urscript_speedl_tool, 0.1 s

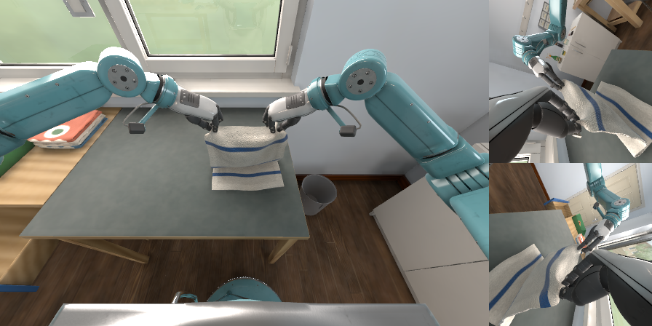R 87 302 366, -8 91 42, -100 -8 0, 1, tips 15 35 125, 21 50 125, 4 52 127. L -94 300 370, 9 90 42, -100 9 3, 0, tips 17 -40 125, 22 -55 127, 4 -47 125. Base. Head 0 52. Camera 1293, 0 78 62, 100 0 0

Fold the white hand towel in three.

speedl(in_tool([0.171, -0.008, 0.065, 0.01, 0.32, 0.03]), a=5) # right
rq_move(255) # right
set_thumb([0.000, 0.000, 0.000]) # right
set_index([0.000, 0.000, 0.000]) # right
set_middle([0.000, 0.000, 0.000]) # right
speedl(in_tool([0.173, 0.008, 0.060, 0.00, 0.36, -0.04]), a=5) # left
rq_move(255) # left
set_thumb([0.000, 0.000, 0.000]) # left
set_index([0.000, 0.000, 0.000]) # left
set_middle([0.000, 0.000, 0.000]) # left
set_base([0.000, 0.000, 0.00])
set_head([0.00, 0.00])
